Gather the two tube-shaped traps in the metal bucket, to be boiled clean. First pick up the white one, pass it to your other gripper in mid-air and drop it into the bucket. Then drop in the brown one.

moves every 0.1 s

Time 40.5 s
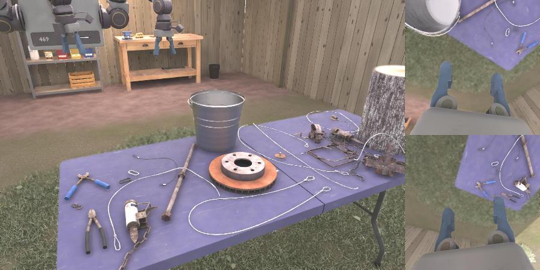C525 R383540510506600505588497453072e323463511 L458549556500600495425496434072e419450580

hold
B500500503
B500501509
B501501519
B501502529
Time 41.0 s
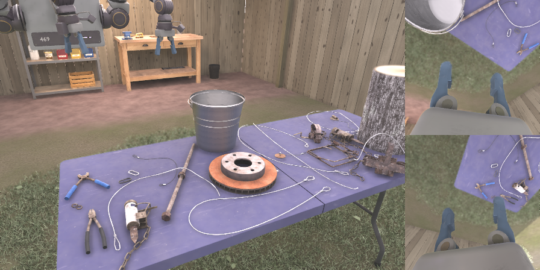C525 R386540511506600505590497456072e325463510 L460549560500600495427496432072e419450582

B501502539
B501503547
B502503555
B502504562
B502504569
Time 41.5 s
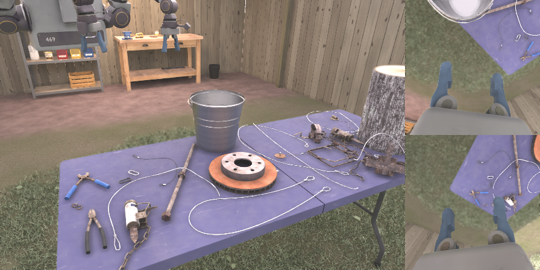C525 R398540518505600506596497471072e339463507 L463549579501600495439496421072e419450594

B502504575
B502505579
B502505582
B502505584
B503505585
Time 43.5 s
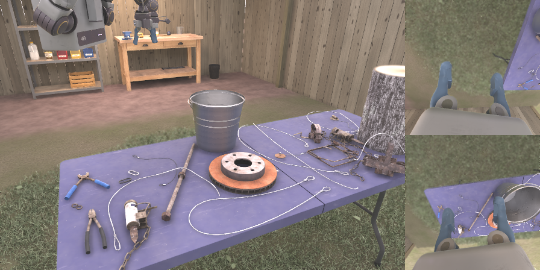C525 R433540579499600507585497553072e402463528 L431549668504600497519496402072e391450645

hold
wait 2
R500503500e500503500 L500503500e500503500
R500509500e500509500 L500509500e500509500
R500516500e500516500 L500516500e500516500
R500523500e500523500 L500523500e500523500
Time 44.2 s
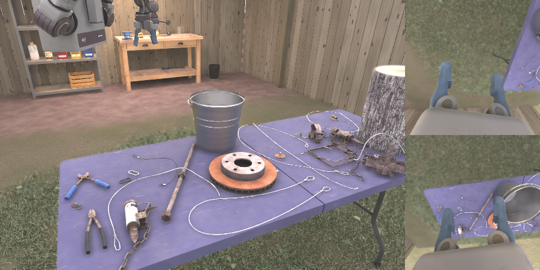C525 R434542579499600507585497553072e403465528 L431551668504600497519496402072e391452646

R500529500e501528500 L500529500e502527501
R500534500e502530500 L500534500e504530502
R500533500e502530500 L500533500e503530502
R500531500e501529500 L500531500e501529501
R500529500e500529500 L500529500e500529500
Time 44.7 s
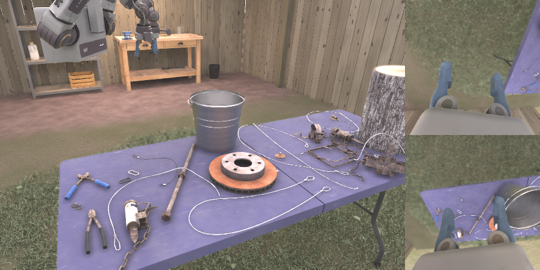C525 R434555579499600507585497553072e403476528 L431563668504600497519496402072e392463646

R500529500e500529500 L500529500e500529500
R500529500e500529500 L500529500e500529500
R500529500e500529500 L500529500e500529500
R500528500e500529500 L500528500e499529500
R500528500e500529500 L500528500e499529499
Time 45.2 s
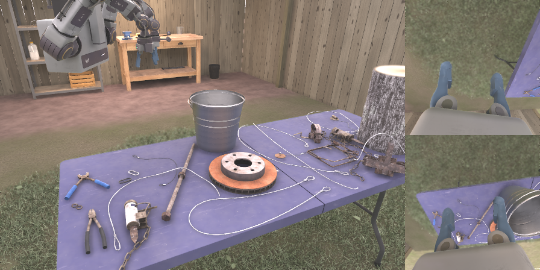C525 R434566579499600507585497553072e403488528 L431575668504600497519496402072e392475646

R500529500e500529500 L500529500e500529500
R500529500e500529500 L500529500e500529500
R500528500e500528500 L500528500e500529500
R500528500e500528500 L500528500e499528500
R500528500e500528500 L500528500e499528500
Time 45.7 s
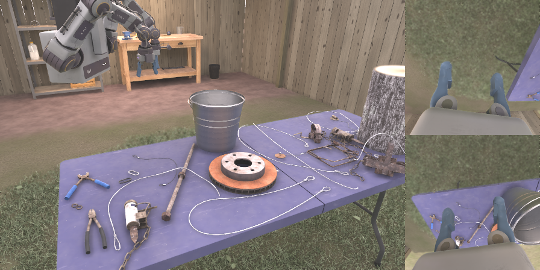C525 R434576579499600507585497553072e403499528 L431585668504600497519496402072e392486646

R500529500e500528500 L500529500e500529500
R500527500e499528500 L500527500e499528499
R500523500e497526500 L500523500e496527497
R500516500e497520499 L500516500e495521497
hold
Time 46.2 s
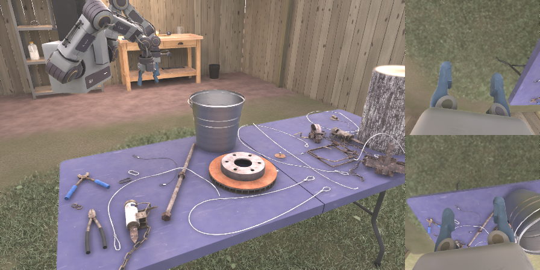C525 R434587579499600507585497553072e403509528 L431596668504600497519496402072e391497646

hold
hold
hold
hold
R504504492500501497480
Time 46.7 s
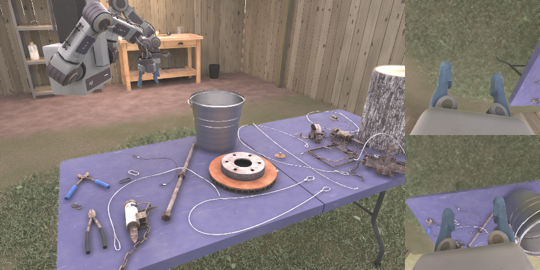C525 R434588579499600507585497553072e402511528 L431597668504600497519496402072e391498645

R509507482501501494500
R518511467501502489500
R524515454501503485500
R528517444501504483500
R529519439501505482500
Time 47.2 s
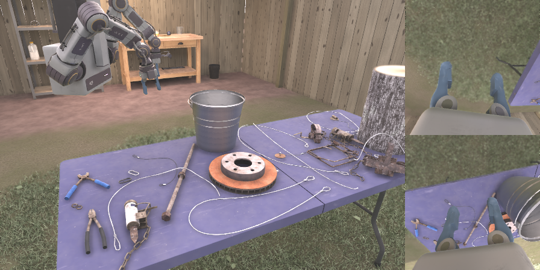C525 R442593564516598509585482549052e402511519 L431597668504600497519496402072e391498645

R527520435499505483500
R526520433498505485500
R523520431496505487500
R520520430495505489500
R517520429494505491500
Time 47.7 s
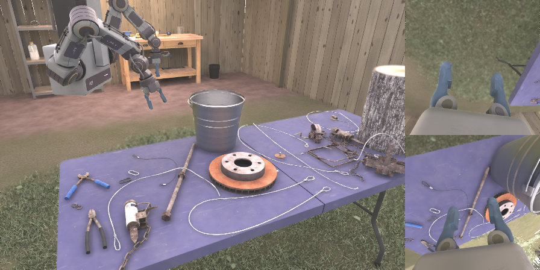C525 R451601538534594504583468545052e399514503 L431597668504600497519496402072e391498645

R514520429493505493500
R512520428492505495500
R509520427492506496500e492517469
R506519427491506498500
R502519426491506499500
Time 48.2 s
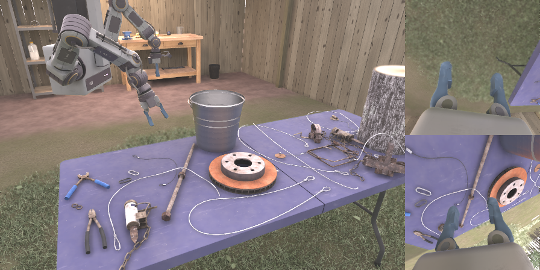C525 R455609510540592493584467542052e396520490 L431597668504600497519496402072e391498645

R499519426491505501500
R497519426491505502500
R494518426491505504500
R491518426491506504500
R488518427492506506500
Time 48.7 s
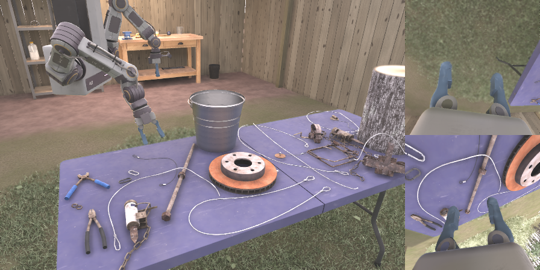C525 R453616481535591480588475539052e392525482 L431597668504600497519496402072e391498645

R485517427492506507500
R481516427492506508500
R479516428492506509500
R476516429492506510500e499516490
R476518431492506510500
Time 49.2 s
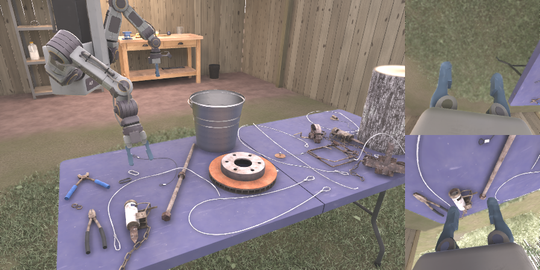C525 R446623453523592468593489534052e391531477 L431597668504600497519496402072e391498645

R478521434493505510500
R481525440494504509500
R488527454496503506500
R495526469
R500519484
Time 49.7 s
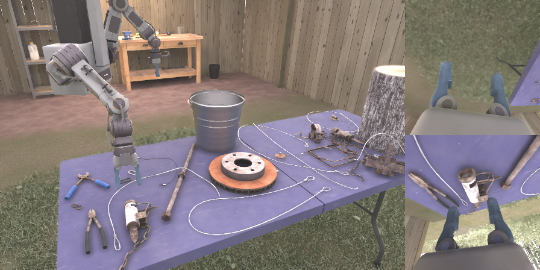C525 R440633434512592462595500530052e394540475 L431597668504600497519496402072e391498645

R501511493499500500500
hold
hold
hold
R502508495499500500500
R503518489
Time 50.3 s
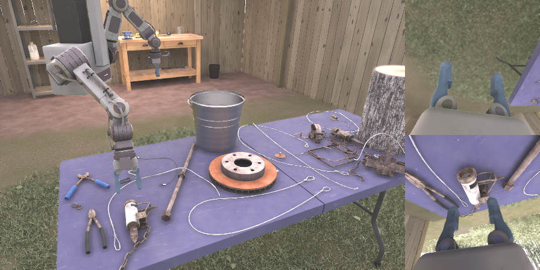C525 R440635433512591461595500530052e396543475 L431597668504600497519496402072e391498645

R504527484498500499500
R504532482498500499500
R504531484
R504528486
R504525488
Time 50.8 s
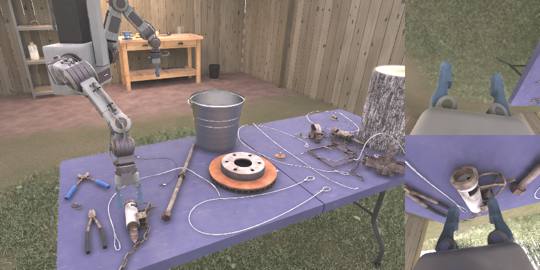C525 R441645427512591460596500530052e400555476 L431597668504600497519496402072e391498645

R504523489
R503523490
R503521491
R502516494
R502510496499500500460
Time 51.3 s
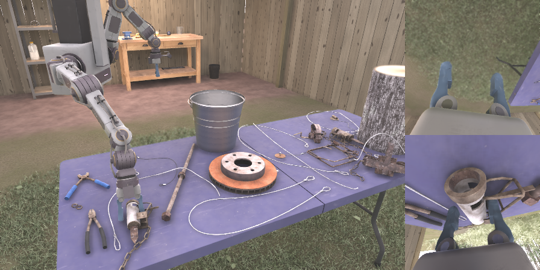C525 R443655423513591460595500530052e402566478 L431597668504600497519496402072e391498645

R501503499500500500460
R500501500500500500460
R500500500500500500460
R499500500500500500461
hold
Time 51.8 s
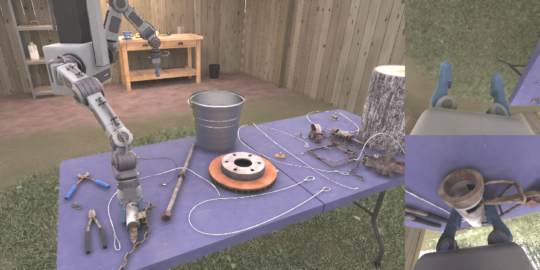C525 R443656422513590459595500530038e403567478 L431597668504600497519496402072e391498645

hold
hold
hold
hold
hold
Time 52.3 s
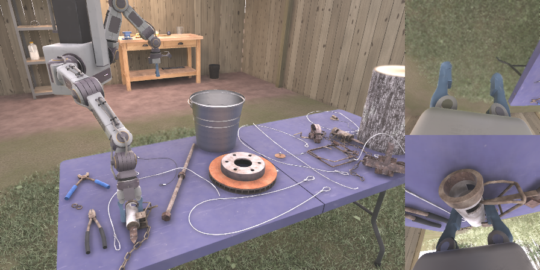C525 R443656422513591459595500530038e403567478 L431597668504600497519496402072e391498645

R499491500
R499481499
R500469499500501500500
R501462499501503500500
R501455500503506501500
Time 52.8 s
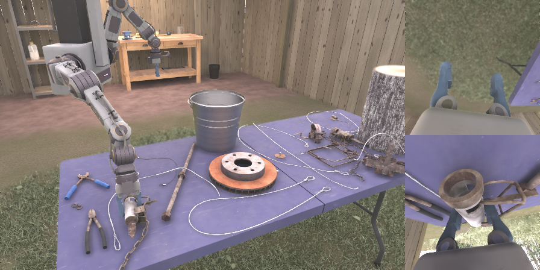C525 R443648422512591459596500529038e402560476 L431597668504600497519496402072e391498645

R500450501505509501500
R500442501508513502500
R500434500510516502500
R500428501511519502500
R500425501511520503500
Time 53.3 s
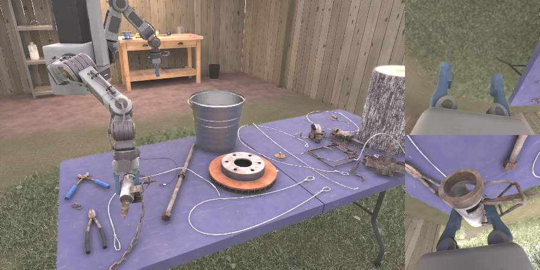C525 R442626423504595468599500513038e400547477 L431597668504600497519496402072e391498645

R500424503511521503500
R502424506512521503500 L501500499500500500492
R504425513512522502500 L505500494500503500500e505501492
R508426520512522502500 L510499488500506499500e509502486
R511430528512522502500 L519498478500510499500e512503482
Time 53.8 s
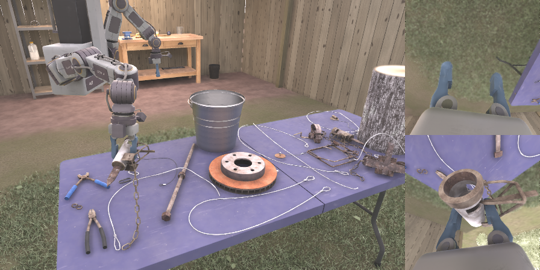C525 R443598425494598484599504484038e406543484 L432597667504600497517496402067e392498644

R513433536513522503500 L527497469500514499500
R514440544513522503500e505491510 L533497461499518498500
R516445551513522503500e502480512 L537496455499520498500
R517451557513521503500e501473516 L537493451498521497500
R518455561512521503500e501470519 L537489448497521496500e507503491
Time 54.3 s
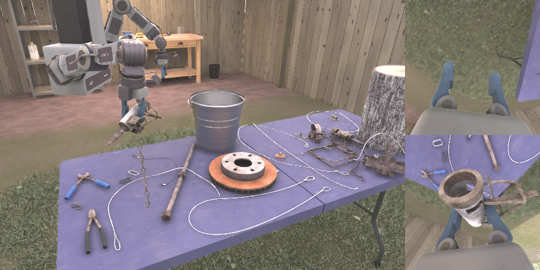C525 R448575442489599503590511457038e408539488 L445596652505600496494496400064e397500637

R518458563512520503500e500470520 L534485446496520495500
R518459565512520503500e499472520 L531482445495519494500
R517460566512520503500e497473519 L527478445494517494500
R516460566512520503500e494475519 L524475444493515493500
R514460566512520502500e494475519 L521471445492514493500
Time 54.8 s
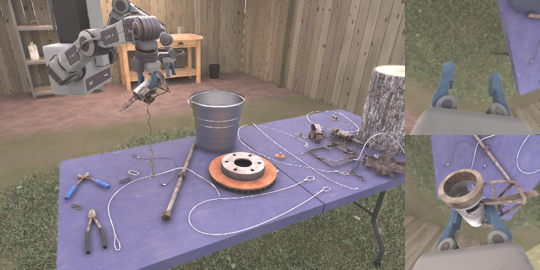C525 R455559467488597522574523437038e408528496 L457589631510599488469492405064e398500634

R513460567512520502500e492475518 L519467445491513492500
R511460567512520502500e491475518 L515463446489512492500e493497512
R510460568512520503500e489476517 L513460448488511492500e493497520
R508460568512520503500e487477516 L509455451487510493500e493497527
R507460568512519502500e487478516 L506452454487509493500e494498529
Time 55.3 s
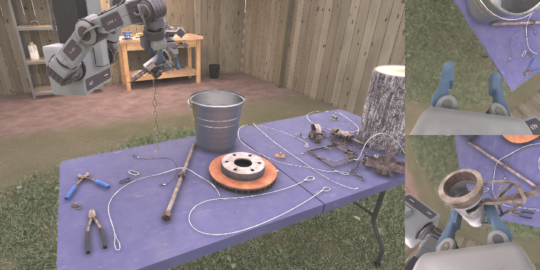C525 R460545493494592539554536424038e404519503 L463575611517595473453483413064e395499637

R506461568512520502500e486479515 L502448457486508493500e493499530
R505462569512520502500e486481515 L499446461485508493500e494501531
R503463569512520503500 L496443465484507494500e495503532
R502464569512520503500 L494442469483506494500e496504532
R501465570512520502500 L492439474483506495500e497506533
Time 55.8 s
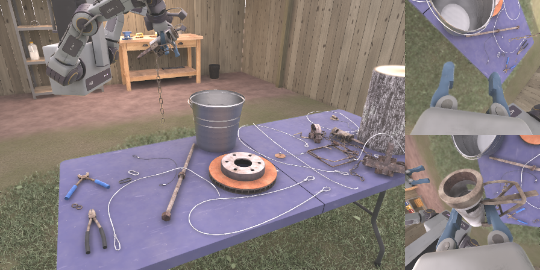C525 R462530519504584554531550419038e399511509 L462554595521586453443472423064e393500649

R499467571512519502500 L489438480482506495500e498508533
R498469572512519502500 L487437486482506496500e498510534
R497471572512520503500 L485437491481505497500e499511533
R496473572512520503500 L483437495481504497500e500513533
R494475572512520503500e501497525 L482438499481504498500e501514531
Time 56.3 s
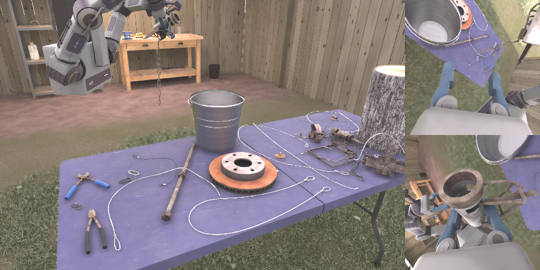C525 R462519547518575563508563423038e398508518 L457529589521571433436458436064e392503662

R493478571512519503500e502499522 L481440501482504498500e502515527
R492481567511518503500e502501514 L483444503483504498500e504514522
R492484556509515503500e503502507 L485454502486504499500e504511516
R493486543507512502500e503502502 L489465502489503499500e504509511
R496490526505508501500 L494478501
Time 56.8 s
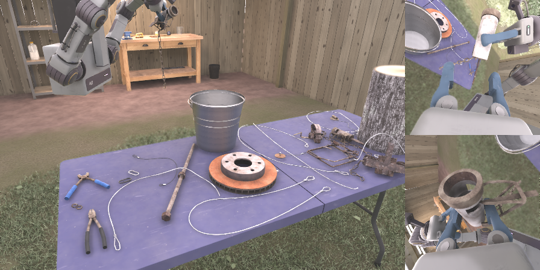C525 R459512572531568567489572432038e398507524 L451508590519554418432448449064e393508670

R498494513 L497489500496501500500
hold
R500498501501500500500
hold
R500499500
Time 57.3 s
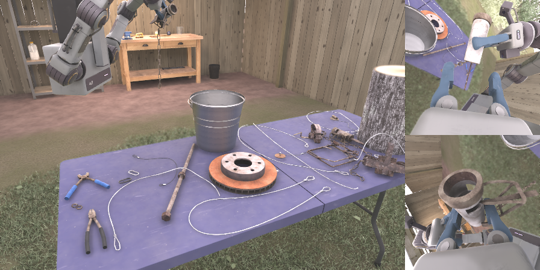C525 R459511575533566568486574434038e399508524 L450506590518551416431446452064e394508671

L500500500
hold
hold
hold
B500502498
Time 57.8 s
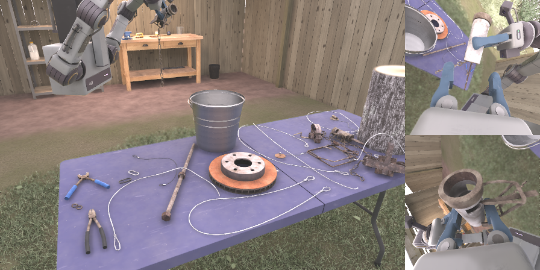C525 R459511575533566568487574434038e399508524 L450506590518551416431446452064e394508671

B501506494
B501511488
B502516484
B502521479
B503525475
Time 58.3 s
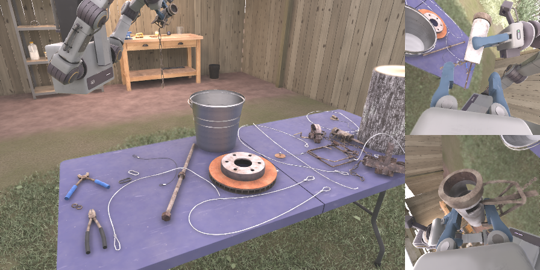C525 R460511576536566566484574435038e398508529 L451506592515551415429446455064e399508675

B503530470
B504534466
B505538461
B506542457
B506546454
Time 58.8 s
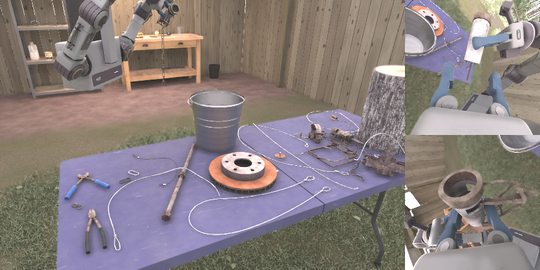C525 R463510581544566561475574438038e395508541 L456506597504552414424446464064e415508686

B506549450
B507553446
B508556442
B509560439
B510562437
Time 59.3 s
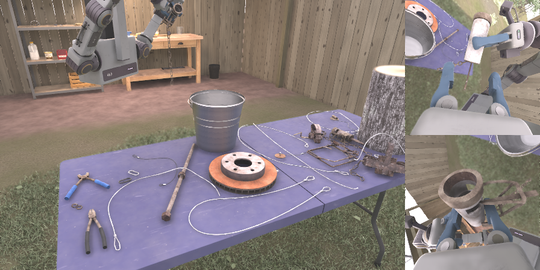C525 R468510587555566551464574444038e394508561 L465506604487552415418446480064e443508700

B510565434
B510568431
B511570428
B512572427
B512573425
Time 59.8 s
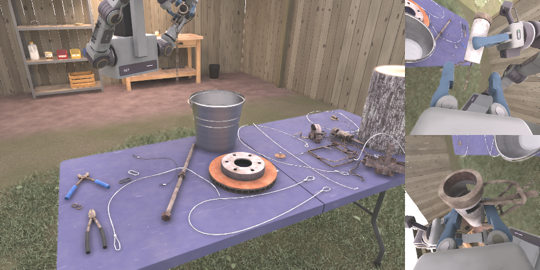C525 R477511592566566536451574455038e399508586 L478506610466552421416446501064e480508708

B512575424
B512576422
B512577422
B513577421
B513578420
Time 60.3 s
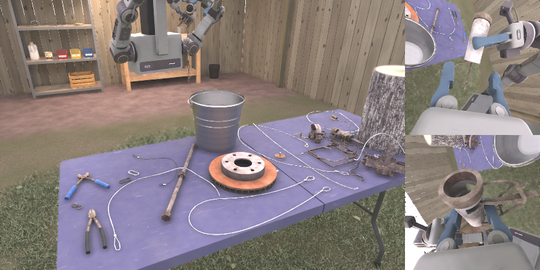C525 R487510596573566518441574469038e411508612 L492506612447552432419446522064e523508706

B513578420
B513578421
B513577422
B512576422
B512575423
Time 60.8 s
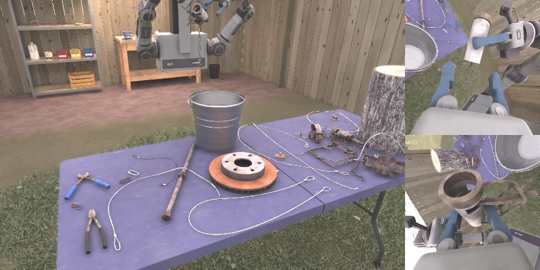C525 R500510596575566495434574488038e431508633 L510506610429552452430446546064e565508692

B512574424
B512572426
B511570428
B510568431
B510566433
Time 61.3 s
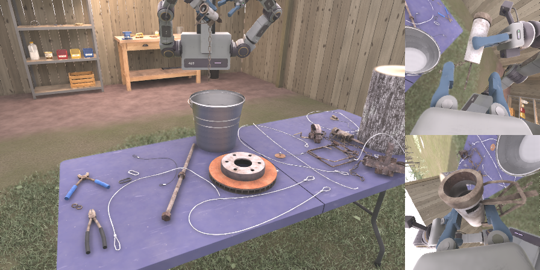C525 R510511593571566475433574506038e453508648 L524506604419552473444446563064e598508669

B510563435
B509561438
B508557442
B507554445
B507550449
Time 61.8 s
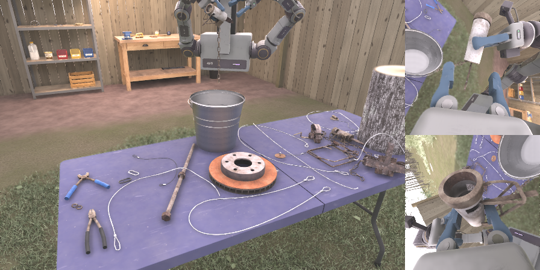C525 R518511589564566460436574521038e475508654 L534506597415552491459446574064e621508643

B506547452
B506543456
B505539460
B504535465
B503531469
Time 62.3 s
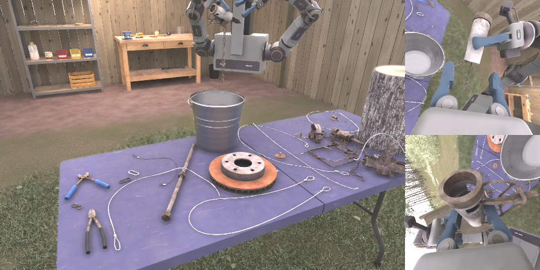C525 R523510585557566451440574530038e490508656 L540506590414552504471446579064e633508623

B503526473
B503522478
B502517483
B501513487
B501508492
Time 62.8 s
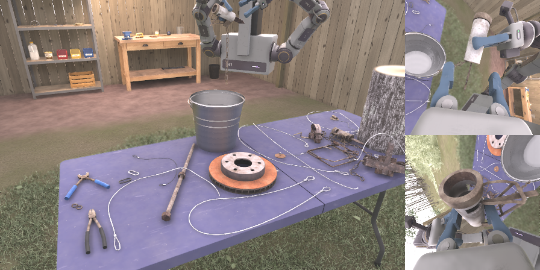C525 R526511583553566446443574535038e498508656 L543506586415552511477446581064e638508612

hold
hold
hold
hold
hold
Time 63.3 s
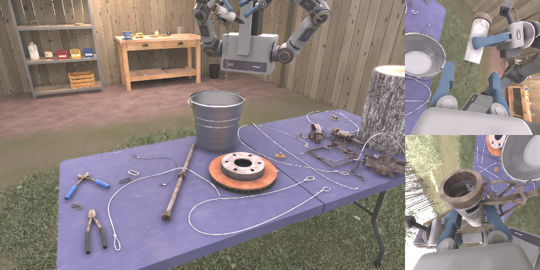C525 R526511582553566446443574535038e498508656 L543506586415551511478446581064e638508611

L491504500
L482508501499499500500e489499494
L473513502e484500490
L470514502499499499500e482501488
L471516503e482502488
